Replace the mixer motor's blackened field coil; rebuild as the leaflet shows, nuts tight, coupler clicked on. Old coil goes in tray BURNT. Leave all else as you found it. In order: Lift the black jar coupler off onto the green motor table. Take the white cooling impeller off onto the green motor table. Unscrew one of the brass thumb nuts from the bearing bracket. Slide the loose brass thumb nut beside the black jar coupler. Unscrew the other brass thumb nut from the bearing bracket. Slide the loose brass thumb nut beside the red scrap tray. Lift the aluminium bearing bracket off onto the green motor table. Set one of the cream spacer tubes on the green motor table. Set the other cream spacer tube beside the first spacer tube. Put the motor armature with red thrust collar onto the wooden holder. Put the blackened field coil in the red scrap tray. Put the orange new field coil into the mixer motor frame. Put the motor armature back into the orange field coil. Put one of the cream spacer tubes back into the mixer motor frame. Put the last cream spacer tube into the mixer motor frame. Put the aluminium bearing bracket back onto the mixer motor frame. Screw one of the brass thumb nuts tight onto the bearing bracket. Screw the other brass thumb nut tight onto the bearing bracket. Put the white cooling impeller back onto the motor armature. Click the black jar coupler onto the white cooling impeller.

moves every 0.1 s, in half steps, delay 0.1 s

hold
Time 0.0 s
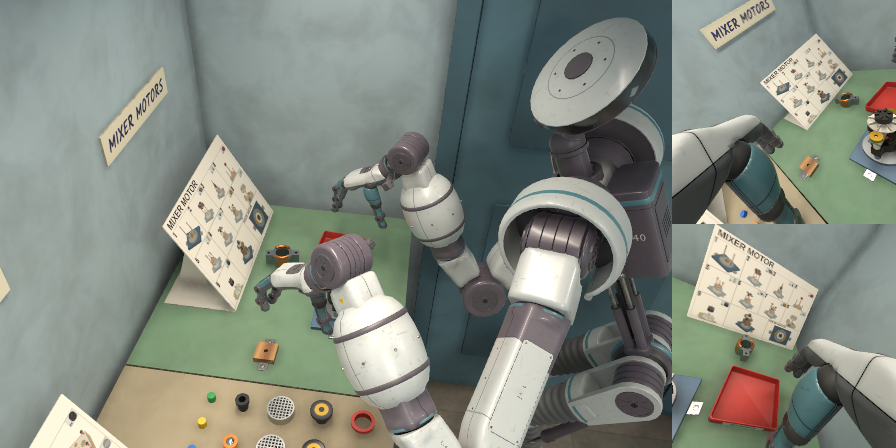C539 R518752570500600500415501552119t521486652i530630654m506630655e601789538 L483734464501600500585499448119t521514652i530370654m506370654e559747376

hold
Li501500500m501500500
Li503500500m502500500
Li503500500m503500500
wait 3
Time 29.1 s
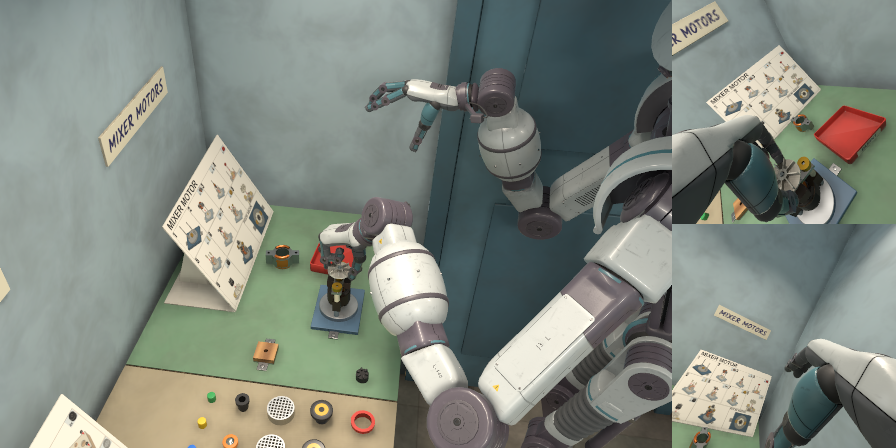C539 R537684572443582510425444536119t521486652i530630654m506630654e643753576 L506751517498600501587502451028t521475653i522408654m509445579e560727395

L502490501
L502492501
L500494500
hold
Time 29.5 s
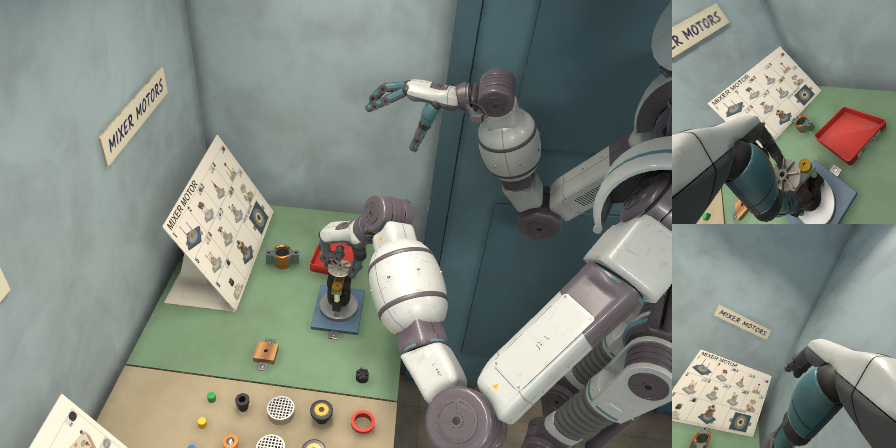C539 R537684572443582510425444536119t521486652i530630654m506630654e643753576 L506750517498600501587502451028t521475653i522408654m509445579e559727396

hold
L502492501
L502490501
L500488500
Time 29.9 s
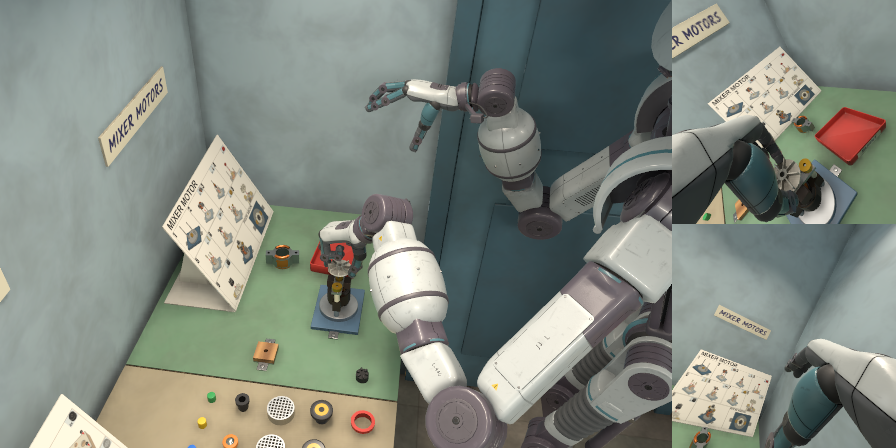C539 R537684572443582510425444536119t521486652i530630654m506630654e643753576 L506750517498600501587502451028t521475653i522408654m509445579e559727396

L500488500
L500486500
L502488501
L502488501
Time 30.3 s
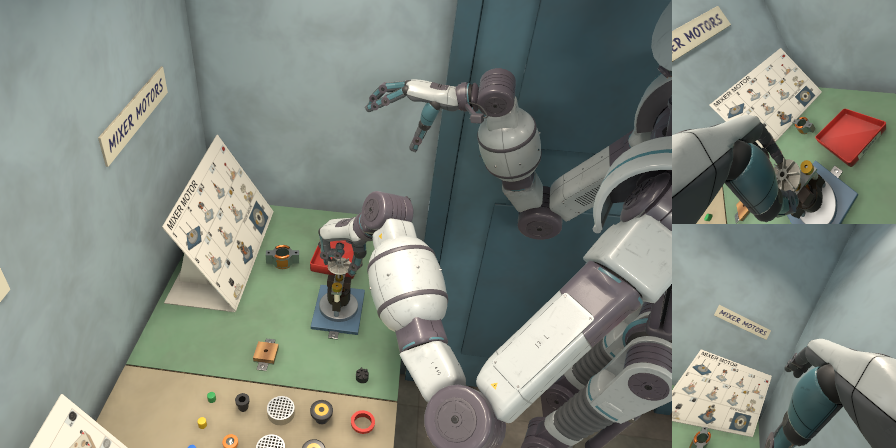C539 R537684572443582510425444536119t521486652i530630654m506630654e643753576 L506748517498600501587502451028t521475653i522408654m509445579e558726396

L501488498
L501488498
L500492500
hold
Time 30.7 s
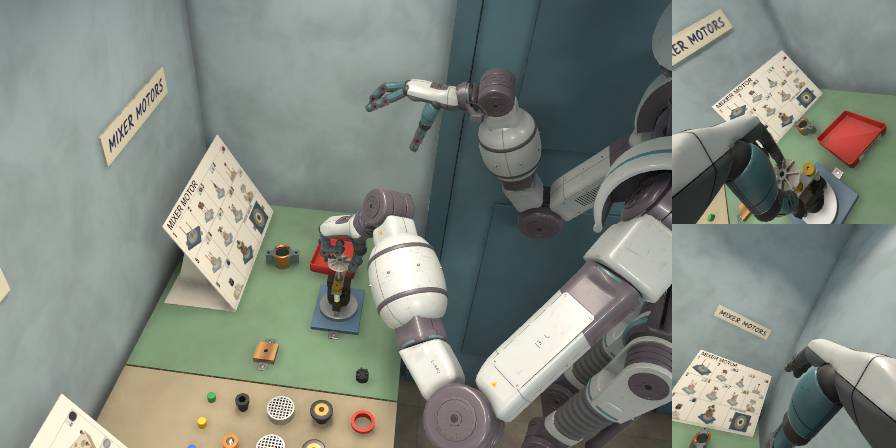C539 R537684572443582510425444536119t521486652i530630654m506630654e643753576 L506746517498600501587502451028t521475653i522408654m509445579e558725396

L500500500
hold
hold
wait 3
L504492493501498498500t502475495i503525495m500499499
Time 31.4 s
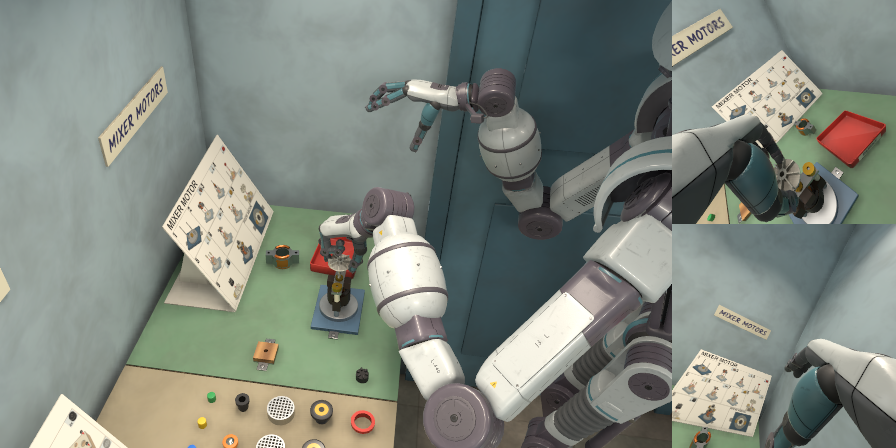C539 R537684572443582510425444536119t521486652i530630654m506630654e643753576 L507746517498600501587502451028t521475653i522408654m509445579e558726396

L509486482500496500500t502480496i503521496
L523494459500492500500t502482497i503518497
L535514437500488500500t501484497i502516497
L541532423500484500500t501486498i502515498
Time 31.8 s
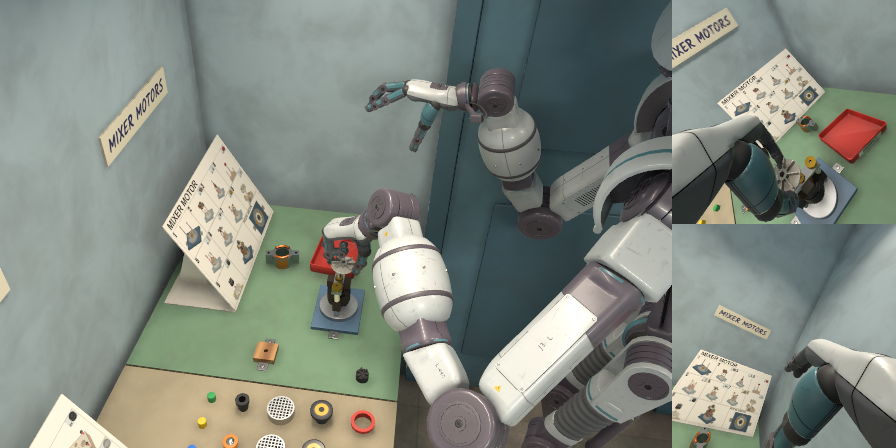C539 R537684572443582510425444536119t521486652i530630654m506630654e643753576 L511745510499600501589502455030t521475653i522407654m509444578e561724389

L544544419500482500500t501487498i501514498e549482418
L541554423498480499500i501513498
L538564428498482499500t501487498i501512498
L533574437500482500500t501488498
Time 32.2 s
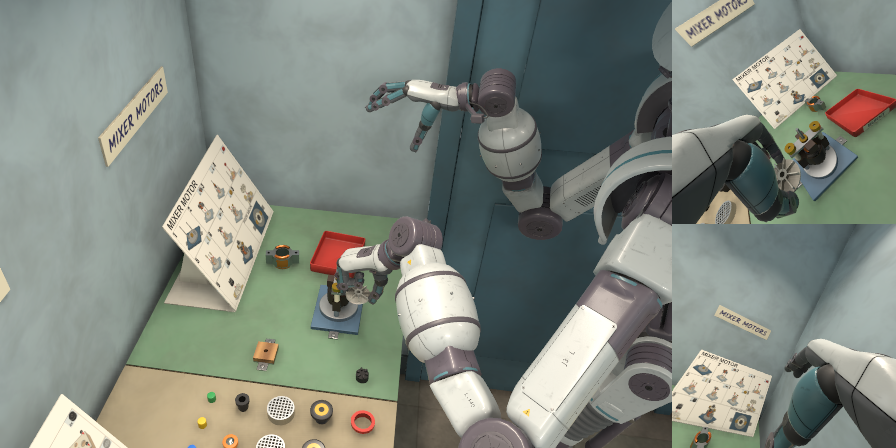C539 R537684571443582510425444535119t521486652i530630654m506630654e643753576 L519756494499600501594502467030t521476653i522407654m509444578e572721373

L529584444500482500500
L523590459500482500500i501511498
L515590471498482499500t501489498e540524491
L509580484498486499500
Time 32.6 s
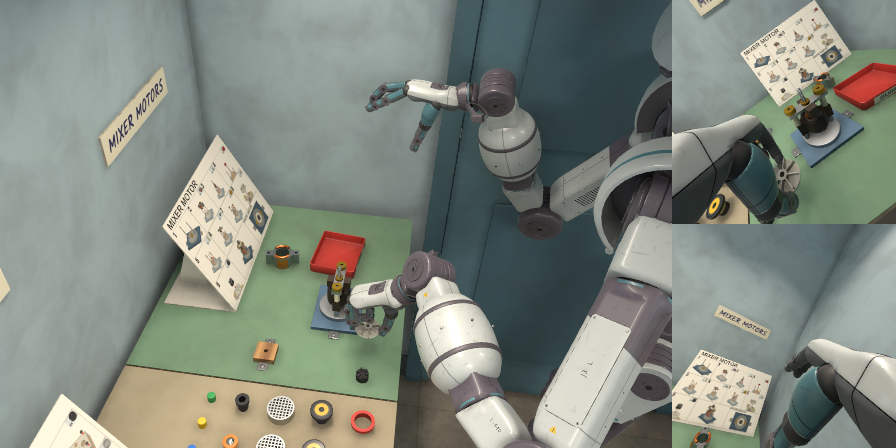C539 R537684571443582510425444535119t521486652i530630654m506630654e643753576 L524774485499600501598501480030t521476653i522407654m509444578e582723367

L504562493498490501500i501511499
L503546497499494502500
L502532501
L500518500
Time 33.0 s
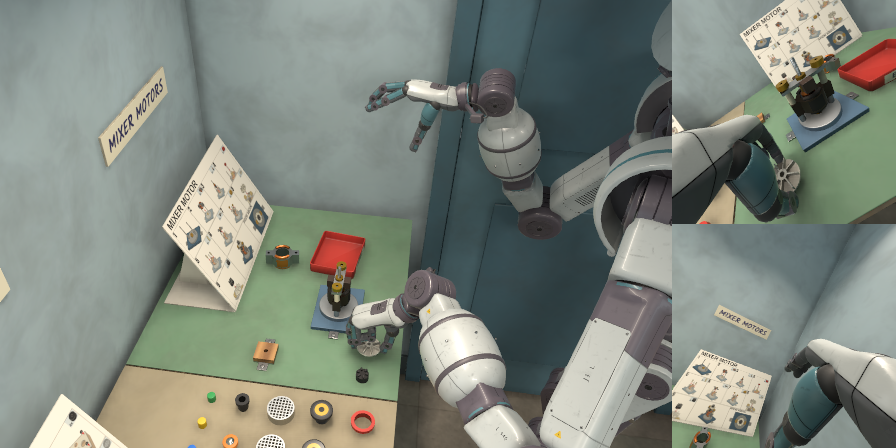C539 R537684572443582510425444536119t521486652i530630654m506630654e643753576 L525784484498600500599502484030t521476653i522407655m509444578e586728368

hold
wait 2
Lt501492499i501509499
L500504500t500497500i500503500
Lt500501500i500499500
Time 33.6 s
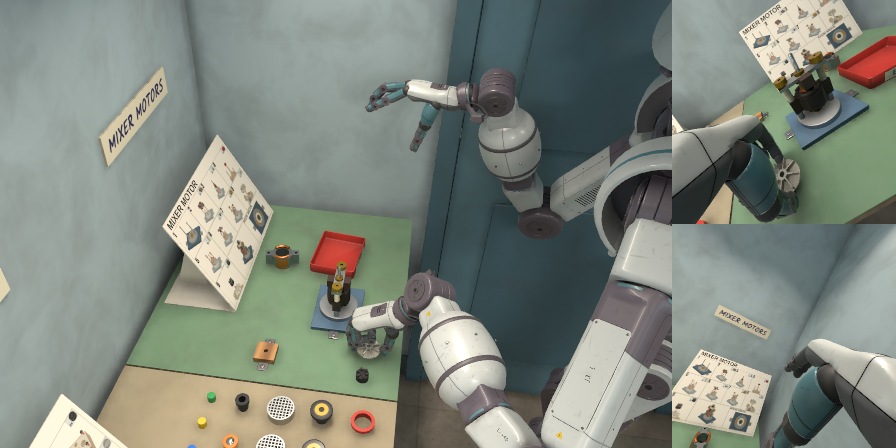C539 R537684572443582510425444536119t521486652i530630654m506630654e643753576 L525784484498600500599502484030t522476653i521407655m509444578e587728368

hold
Lt500501500
L500502500t500502500i500500499
L500490500t500504500i500498500
L500478500t500509500i500494500m500501504
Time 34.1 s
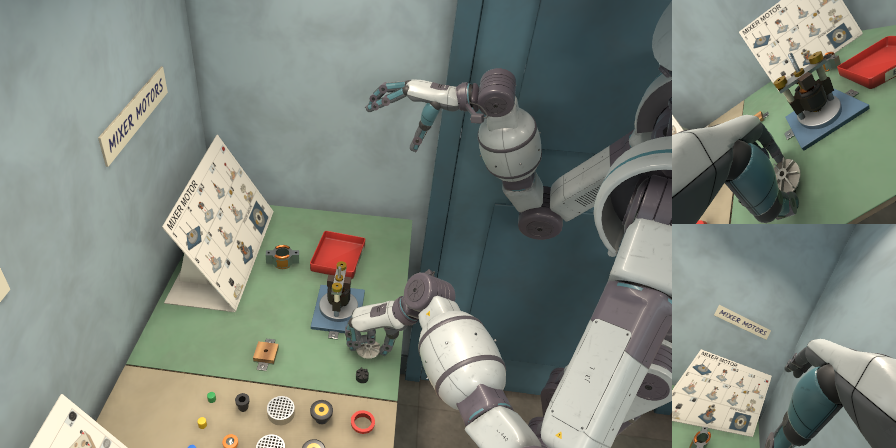C539 R537684572443582510425444536119t521486652i530630654m506630654e643753576 L525784484499600500599501485033t521477653i521404654m509444578e586728368

L500468500500500500500i500495500m500502509
L500468500t500504500i500498500m500502509
L500480500m500501509
L500492500m500500506
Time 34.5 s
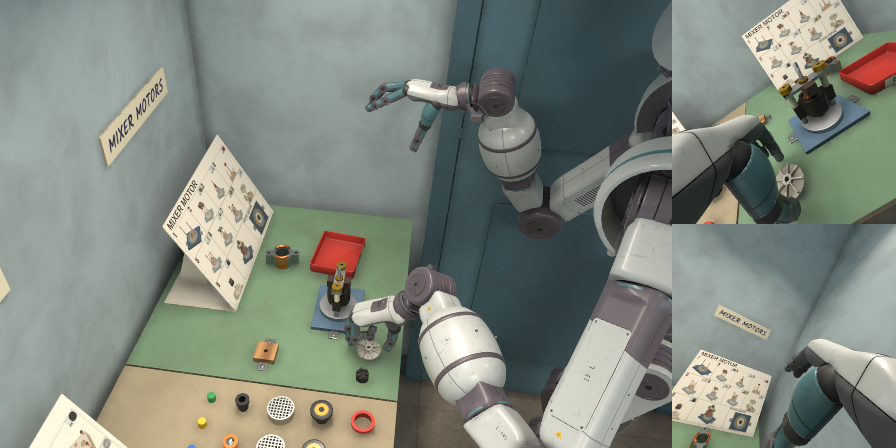C539 R537684572443582510426444536119t521486652i530630654m506630654e643753576 L525779484498600500599502485041t521485653i521400655m509446587e585726368

hold
Lm500499502
L500496500t500498500i500502500
L498482501t500494500i500505500
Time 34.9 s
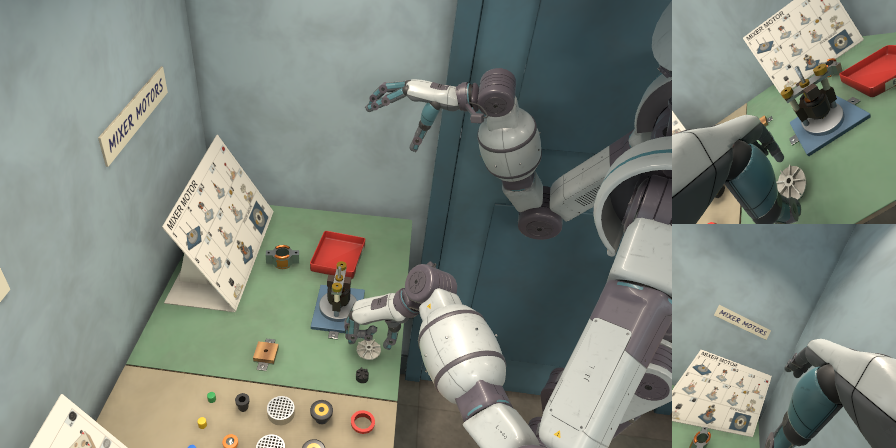C539 R537684572443582510425444536119t521486652i530630654m506630654e643753576 L525778484499600500599501485041t521484653i521401655m509446592e585726368

L494462507t500491500i500508500e480490505
L484440520t500489500i501510500e467494520
L473424534t500490500i501511500e456504537
L463418548501500498500t500491500i501505500e450514558
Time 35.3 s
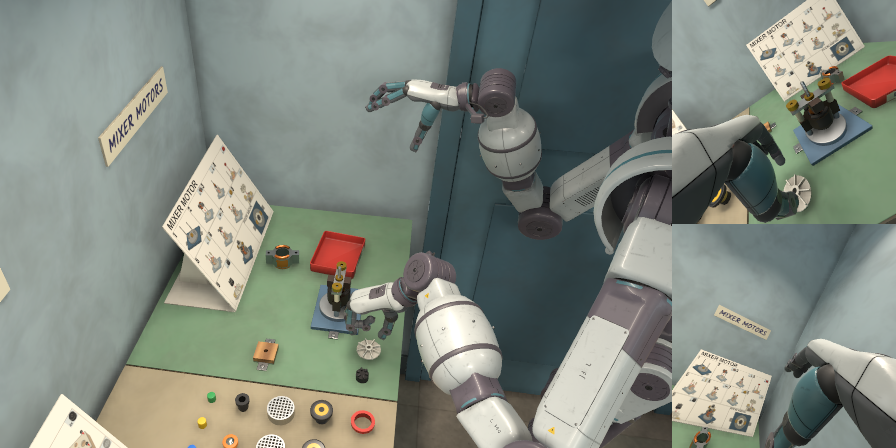C539 R537684571443581510426443535119t521486652i530630654m506630654e643753576 L521767487498600500599502484024t521473653i522412655m509445592e579725371

L457424556t500498500i501505500e443518573
L448428564t500498500i500504500e439518586
L445440567499500498500t500498500e440518591
L445466567t500499500e449518587
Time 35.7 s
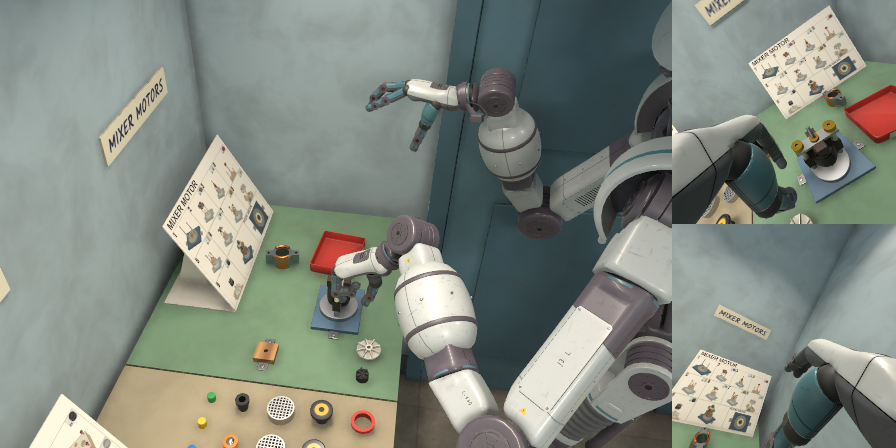C539 R537684572443582510425444536119t521486652i530630654m506630654e643753576 L512753500500600500599500485017t521469653i523417655m509445593e567729387

L449490560t501495499i501505499m500500498
L470524539t500499500i500499500m499500500
L487538515t500499500i500502500
L501532498t500496499i500505499m500500498
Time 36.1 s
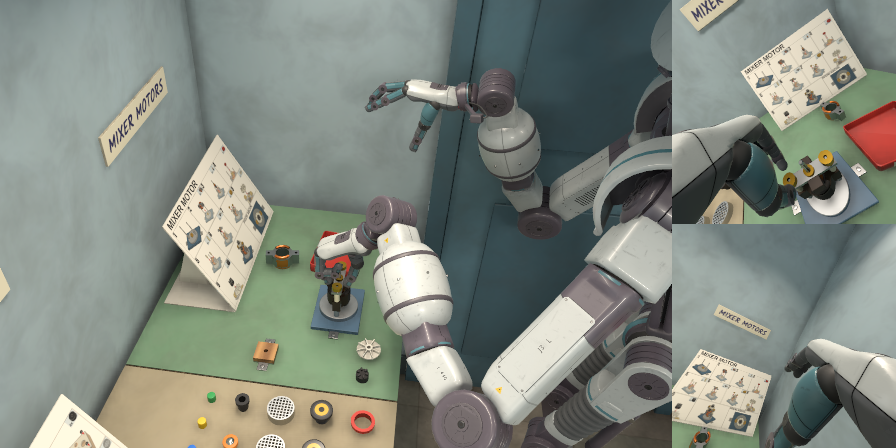C539 R537684572443582510425444536119t521486652i530630654m506630654e643753576 L505755508501600499599499485014t522467653i523419655m508445592e563732398

L503512497t500500501i500499500m500500501
L501502498502500501500
L500502500i499496501
hold
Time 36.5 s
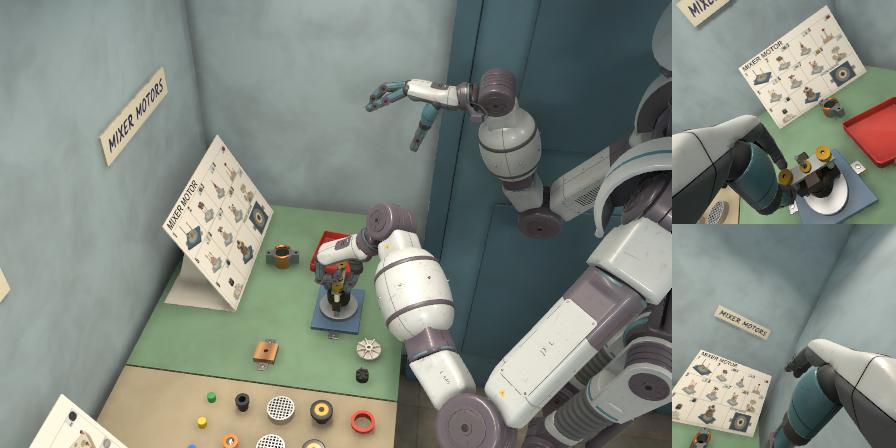C539 R537684572443582510425444536119t521486652i530630654m506630654e643753576 L505757508500600500599500485015t522466654i523418655m508445593e565733397

Li500499500
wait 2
L514502515
L525504522
L518504495
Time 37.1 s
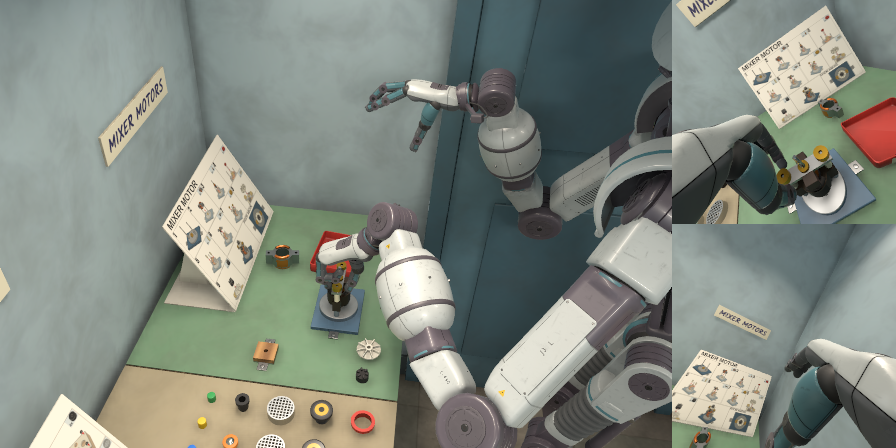C539 R537684571443582510425444536119t521486652i530630654m506630654e643753576 L507757510500600500599500485016t522467654i523416655m508445593e565734399

L498502458i500501500
L471502456i500503500
L457500483i500506499e487484494
L468498530
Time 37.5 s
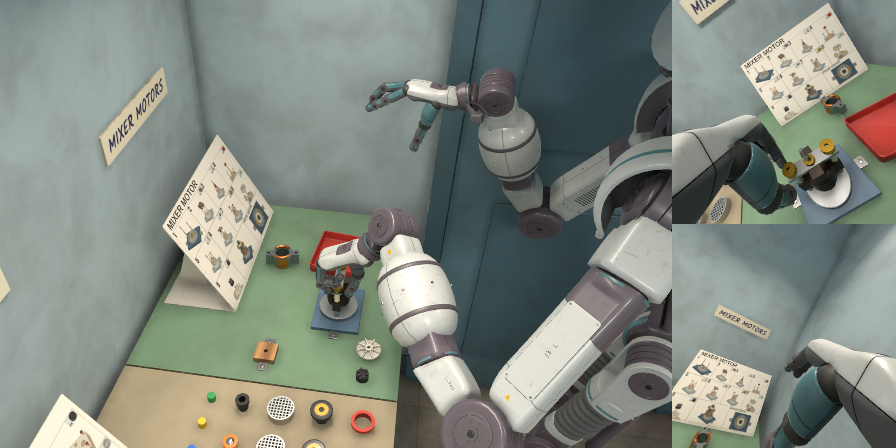C539 R537684571443581510425443535119t521486652i530630654m506630654e643753576 L503757504500600500599500485015t522467654i523417655m508445593e565732394

L495500559i500501500
L528502548t502498499
L544500515t506493499
L531500465t502497499
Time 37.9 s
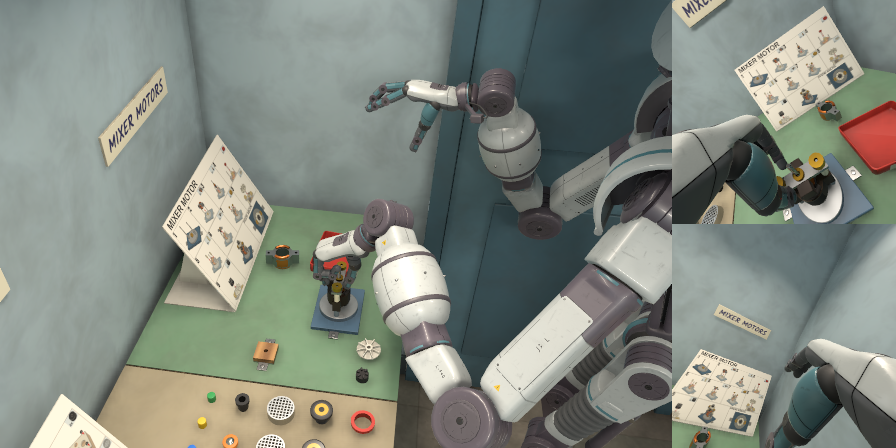C539 R537684572443582510425444536119t521486652i530630654m506630654e643753576 L506757512500600500599500484015t521467653i523418655m508445593e564734400

L505500441t500499500
L472502452
L456502487
L467500534e479502537
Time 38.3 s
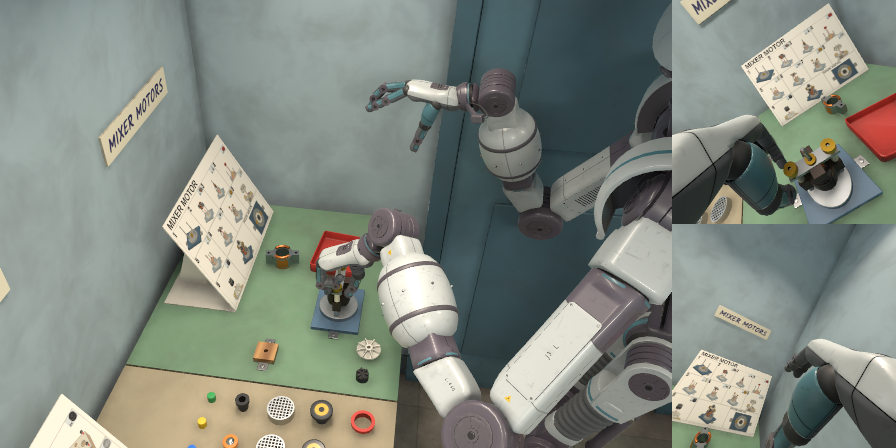C539 R537684571443582510425443535119t521486652i530630654m506630654e643753576 L503757504500600500599500485015t521466653i523417655m508445593e565732394

L497500560
L530500546
L544500513t508493500
L530500467t503497500
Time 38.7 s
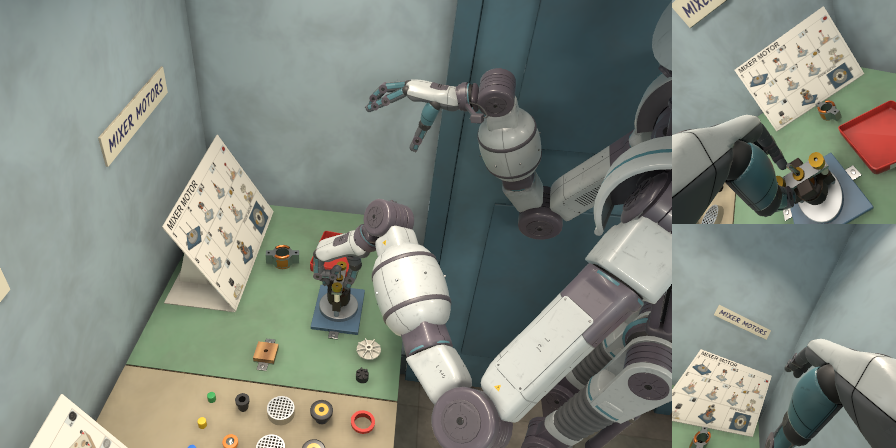C539 R537684572443582510425444536119t521486652i530630654m506630654e643753576 L507757512500600500599500484015t521467653i523418655m508445593e564734400

L502500442t501499500
L472502454t499500500
L456502487
L470500533
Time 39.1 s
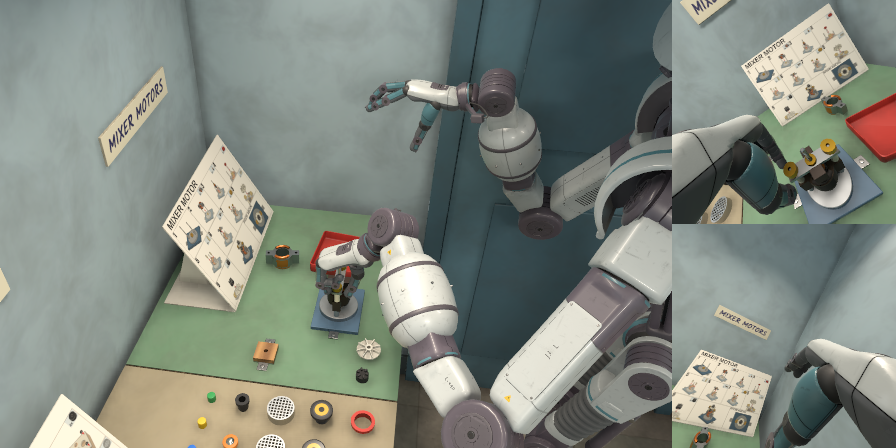C539 R537684571443582510425443535119t521486652i530630654m506630654e643753576 L503757504500600500599500485014t522466654i523417655m508445593e565732394

L497500560e479514556
L528500546
L544500515t507493499
L530500467
